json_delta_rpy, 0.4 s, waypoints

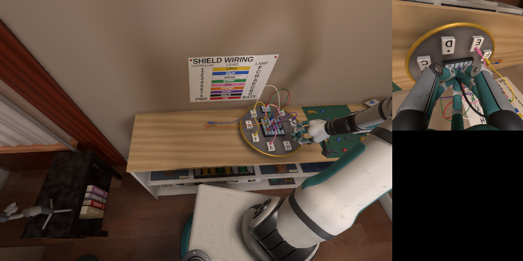R 504 -206 156, 26 42 -87, 53 70 49, 7, tips 0 -12 143, 10 -4 142, 8 9 143, -7 9 143, -11 -3 143. Base. Camera 10 196 865, 53 9 -85, 16 -99 0

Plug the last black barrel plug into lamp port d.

{"arm": {"position": {"x": 0.0, "y": 0.4, "z": -35.3}, "rotation": {"roll": 1.5, "pitch": -1.0, "yaw": 0.1}, "grip": 0.05, "thumb": {"thumb_x": 0.0, "thumb_y": 15.2, "thumb_z": -10.3}, "index": {"index_x": -26.0, "index_y": 9.0, "index_z": -22.0}, "middle": {"middle_x": -18.0, "middle_y": -20.0, "middle_z": -21.0}, "ring": {"ring_x": 17.5, "ring_y": -21.0, "ring_z": -21.5}, "little": {"little_x": 26.0, "little_y": 9.5, "little_z": -22.5}}, "base": {"forward": -0.1, "left": 0.1, "turn_left": 0.0}}
